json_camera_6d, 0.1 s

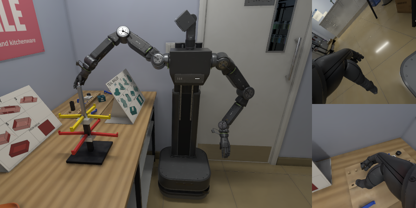R -541 -116 1278, -20 96 -21, -65 4 76, 35, tips 13 15 104, 20 63 105, 5 63 105, -8 34 56, -18 33 50. L 495 364 1400, 2 92 39, 9 -39 91, 81, tips 13 10 103, 18 -89 104, 3 -90 105, -11 -90 102, -24 -88 86. Base. Camera 1386, -2 -92 -39
{"right": {"position": [-0.541, -0.116, 1.278], "rotation": [-0.734, -0.287, -0.616, -0.651, 0.037, 0.758], "gripper": 0.035, "thumb": [0.013, 0.015, 0.104], "index": [0.020, 0.063, 0.105], "middle": [0.005, 0.063, 0.105], "ring": [-0.008, 0.034, 0.056], "little": [-0.018, 0.033, 0.050]}, "left": {"position": [0.495, 0.364, 1.400], "rotation": [-0.995, -0.022, 0.092, 0.094, -0.394, 0.914], "gripper": 0.081, "thumb": [0.013, 0.010, 0.103], "index": [0.018, -0.089, 0.104], "middle": [0.003, -0.090, 0.105], "ring": [-0.011, -0.090, 0.102], "little": [-0.024, -0.088, 0.086]}, "base": [0.000, 0.000, 0.000]}

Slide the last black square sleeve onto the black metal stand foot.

{"right": {"position": [-0.550, -0.101, 1.310], "rotation": [-0.579, -0.283, -0.764, -0.799, 0.011, 0.601], "gripper": 0.035, "thumb": [0.013, 0.015, 0.104], "index": [0.020, 0.063, 0.105], "middle": [0.005, 0.063, 0.105], "ring": [-0.008, 0.034, 0.056], "little": [-0.018, 0.033, 0.050]}, "left": {"position": [0.495, 0.364, 1.400], "rotation": [-0.995, -0.022, 0.092, 0.093, -0.394, 0.914], "gripper": 0.081, "thumb": [0.013, 0.010, 0.103], "index": [0.018, -0.089, 0.104], "middle": [0.003, -0.089, 0.105], "ring": [-0.011, -0.090, 0.102], "little": [-0.024, -0.088, 0.086]}, "base": [0.000, 0.000, 0.000]}
